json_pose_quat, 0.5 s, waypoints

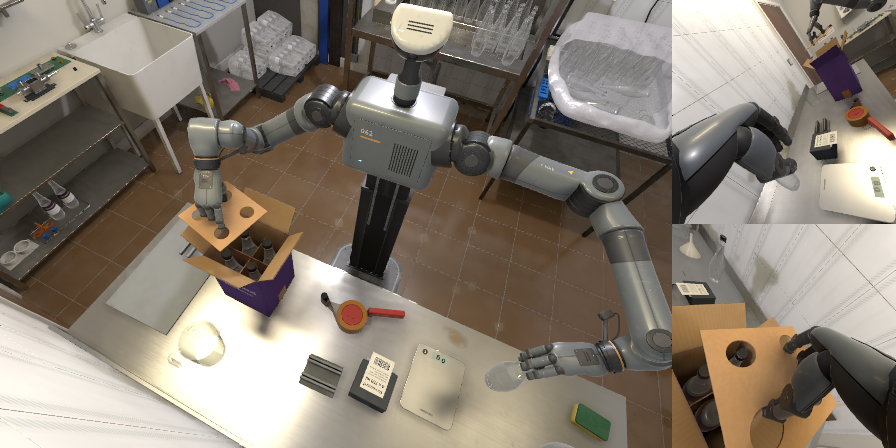R 454 -361 438, 1 -1 -100, 92 39 1, 49, tips 17 1 123, 27 90 125, 6 44 74, -13 41 65. L 486 505 380, 17 -33 -93, -42 83 -37, 20, tips 17 -28 124, 25 -65 125, 6 -65 125, -14 -66 121. Base. Camera 841 112 1195, -53 -19 -83, -39 92 4
{"right": {"position": [0.454, -0.361, 0.438], "rotation": [0.008, 0.551, 0.835, -0.002], "gripper": 0.049, "thumb": [0.017, 0.001, 0.123], "index": [0.027, 0.090, 0.125], "middle": [0.006, 0.044, 0.074], "ring": [-0.013, 0.041, 0.065]}, "left": {"position": [0.486, 0.505, 0.380], "rotation": [0.043, -0.229, 0.955, -0.184], "gripper": 0.020, "thumb": [0.017, -0.028, 0.124], "index": [0.025, -0.065, 0.125], "middle": [0.006, -0.065, 0.125], "ring": [-0.014, -0.066, 0.121]}, "base": [0.000, 0.000, 0.000]}

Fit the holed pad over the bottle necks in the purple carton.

{"right": {"position": [0.456, -0.312, 0.404], "rotation": [0.006, 0.451, 0.892, 0.003], "gripper": 0.047, "thumb": [0.018, 0.003, 0.123], "index": [0.027, 0.088, 0.125], "ring": [-0.013, 0.041, 0.064]}, "left": {"position": [0.487, 0.505, 0.379], "rotation": [0.042, -0.226, 0.956, -0.181], "index": [0.025, -0.066, 0.126]}}
